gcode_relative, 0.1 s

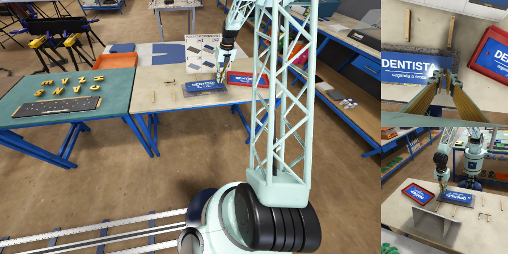R 909 -167 953, 0 0 -100, -1 -100 0, 8. Base. Camera 52 199 1565, 57 -9 -81, -15 -99 0

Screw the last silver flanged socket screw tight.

G91 G1 X0.0 Y0.0 Z0.0 A0.0 B0.0 C7.8 S23.5
